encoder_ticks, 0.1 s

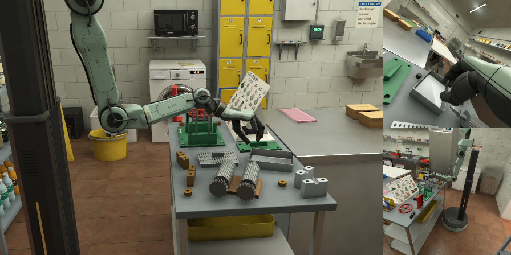R joints -12 3 99 -34 -51 38, 672 43 959, 38 -13 -92, 88 -26 40, 24, tips 19 35 149, 30 78 150, 8 77 149, -13 48 79. Torso joints 773. Base. Camera 266 -1195 1460, 12 93 -33, 99 -13 0
1906,2082,3180,1658,1470,2483,24,19,35,149,30,78,150,8,77,149,-13,48,79,773,0,0,2048

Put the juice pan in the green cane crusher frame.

1879,2088,3140,1583,1439,2598,24,19,35,149,30,78,150,8,77,149,-13,48,80,773,0,0,2048
